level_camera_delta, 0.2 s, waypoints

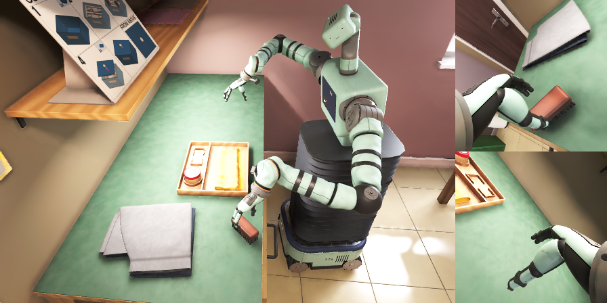R 23 725 1330, 0 100 0, -100 0 -3, 81, tips 13 -11 103, 18 89 104, 3 89 105. L 38 801 632, 0 100 1, 78 -1 63, 59, tips 13 -4 105, 18 -75 105, 3 -75 105. Base. Camera 879, -2 63 78, 100 3 0

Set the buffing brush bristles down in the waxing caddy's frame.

R500500500t500500500i500500500m500500500 L501503497500500500499t500500500i500500500m500500500 B500500500
